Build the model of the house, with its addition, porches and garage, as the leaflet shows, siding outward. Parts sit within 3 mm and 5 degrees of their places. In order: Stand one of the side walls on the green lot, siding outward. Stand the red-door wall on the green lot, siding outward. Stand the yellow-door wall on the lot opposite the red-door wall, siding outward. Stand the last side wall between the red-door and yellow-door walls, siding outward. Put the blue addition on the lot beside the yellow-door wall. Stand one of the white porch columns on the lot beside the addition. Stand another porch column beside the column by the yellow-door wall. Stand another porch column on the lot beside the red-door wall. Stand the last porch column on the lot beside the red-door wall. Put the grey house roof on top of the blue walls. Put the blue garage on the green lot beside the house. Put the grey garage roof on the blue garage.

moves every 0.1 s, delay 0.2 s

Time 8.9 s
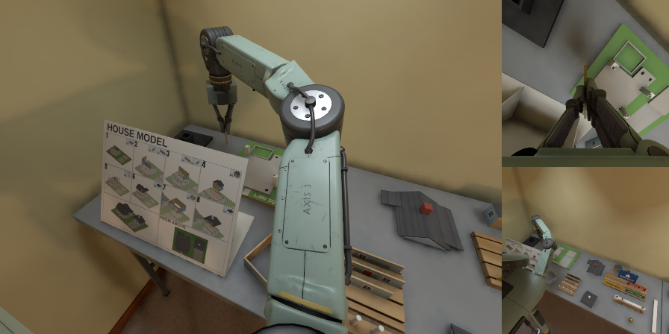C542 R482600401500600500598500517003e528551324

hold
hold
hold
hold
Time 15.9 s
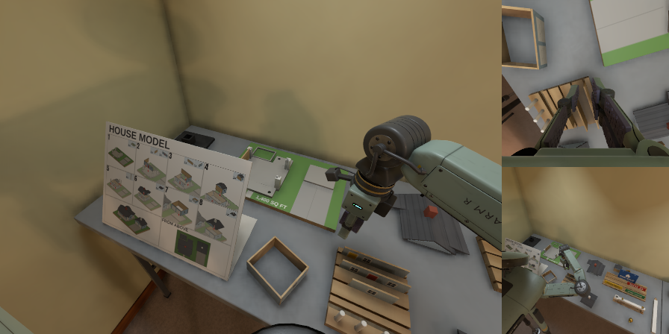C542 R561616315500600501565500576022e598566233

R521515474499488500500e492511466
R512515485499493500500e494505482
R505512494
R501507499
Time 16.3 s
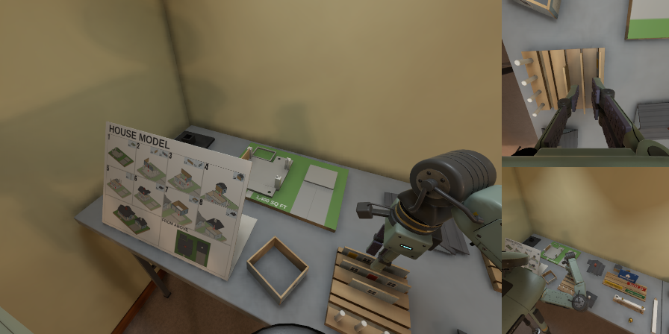C542 R572621300500600500545500589022e594574213

R500502500500500500500
hold
hold
hold
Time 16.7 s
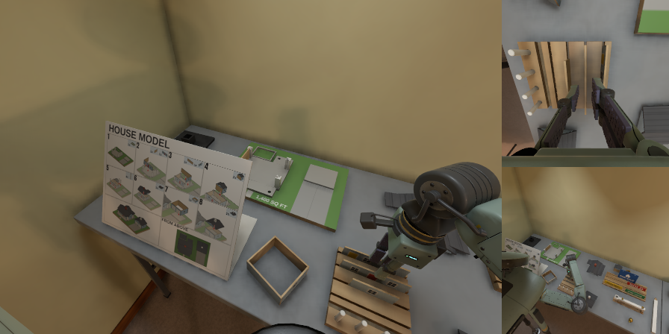C542 R574624298500600500543500590022e594574211

R500505501
R500511501
R500517500
R500519500500500500478
R500517500
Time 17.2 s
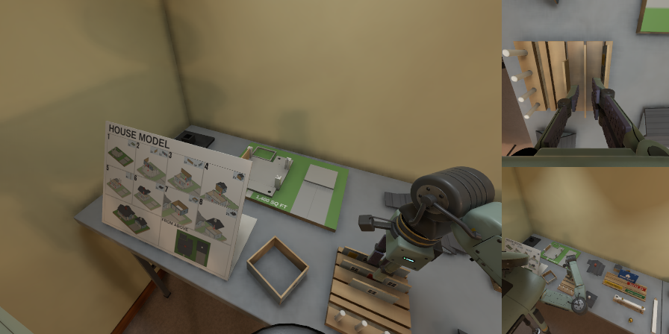C542 R574628299500600500543500590022e594576211

R500511500
R500505500
hold
hold
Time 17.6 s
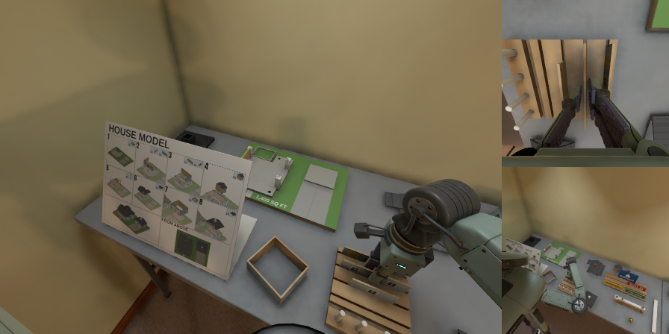C542 R574633299500600500543500590008e594579211

hold
hold
R500494500
R499486501
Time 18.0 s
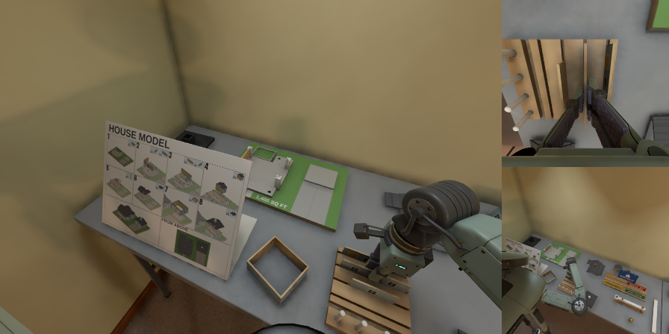C542 R574633299500600500543500590003e594579211

R496475504
R492467510
R481466524
R469470537
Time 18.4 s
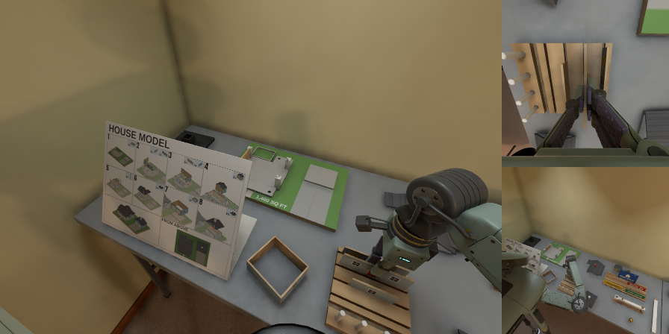C542 R572625300500600500543500590003e594576212

R461478547
R459486549
R458491551
R457493552501501500500
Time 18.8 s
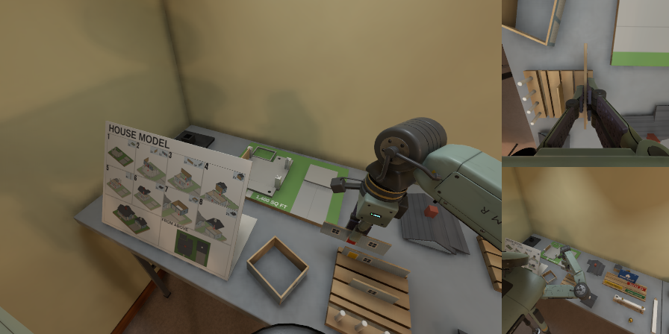C542 R560614316500600499543501590003e597565231

R457494552
R458495551
R458495551
R458495552
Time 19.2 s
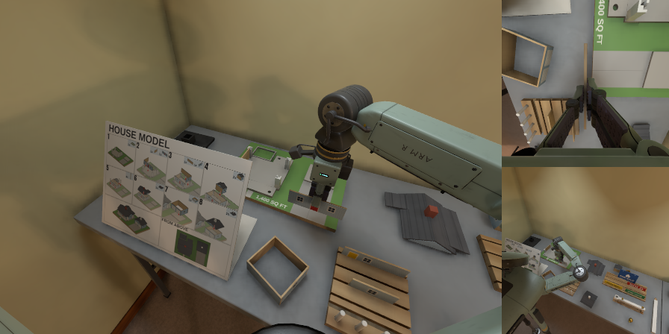C542 R542611337501600499544501590003e594558261

R460496550
R459497550
R462499546
R465502543501501500500
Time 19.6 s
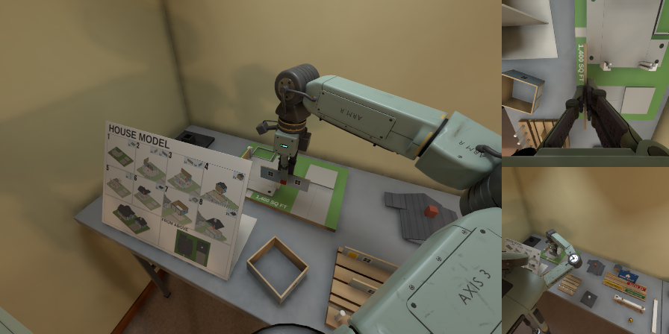C542 R522609361500600499544501590003e579555292

R472507536
R479511528
R488513517
R496513508
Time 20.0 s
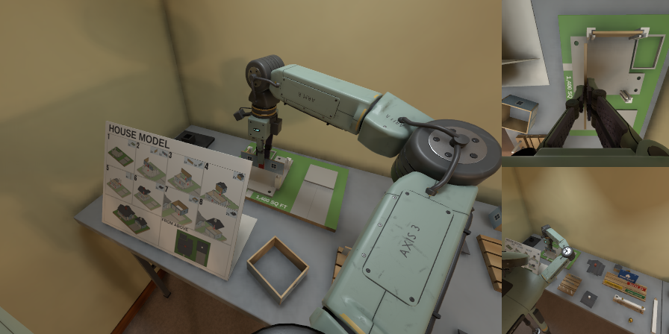C542 R509610376500600499545501590003e566556307

R500508502
hold
R501501500
hold
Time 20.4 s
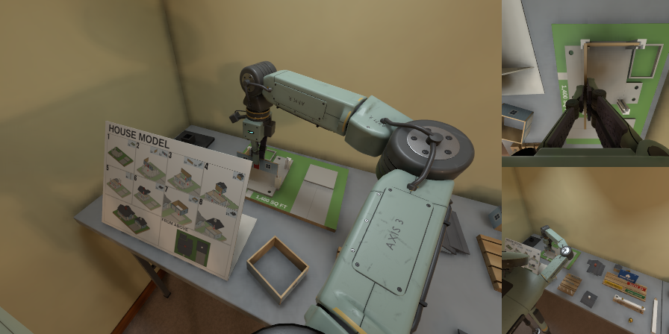C542 R508614378500600500545500589003e565558309

hold
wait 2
R501502500
R501504499501499500500
R501506499
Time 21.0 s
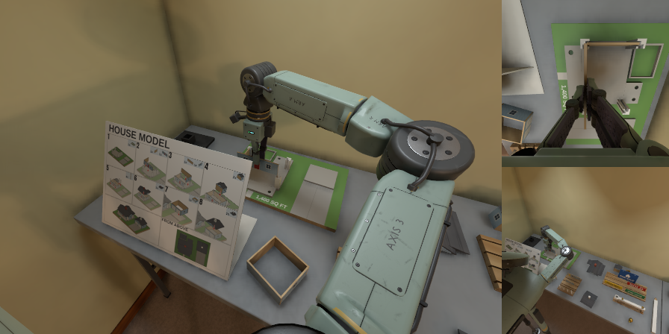C542 R508614378500600500545500589003e565558309

R500507500
R500511500
R500516500
R500519500
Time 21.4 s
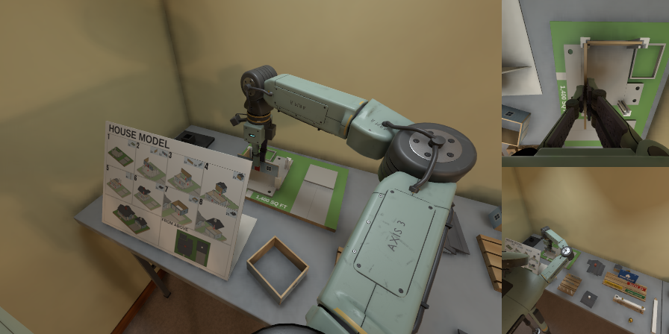C542 R508616378500600501544499590003e566559309

R500519500
R500517500
R500512500
R500506500
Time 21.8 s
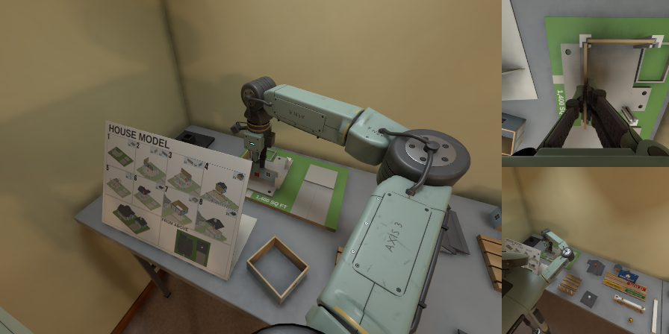C542 R508623378500600501544499590003e567562309

hold
hold
hold
hold
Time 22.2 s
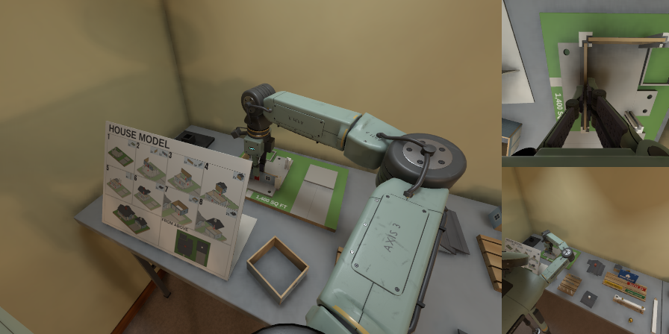C542 R508627378500600501544499590003e567564309

R500500500500500500512
hold
hold
hold
hold
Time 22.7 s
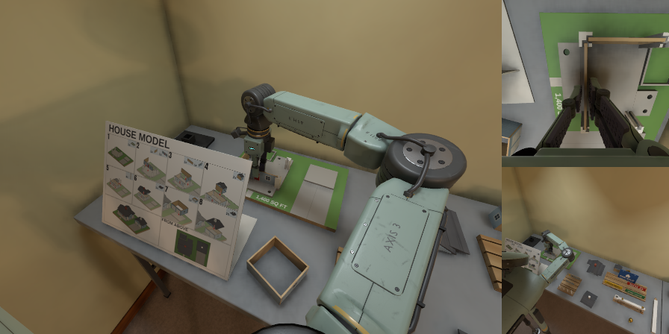C542 R508627378500600501544499590016e567564309

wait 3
R500493500
R501486500
R503478497
R508475491499500500504
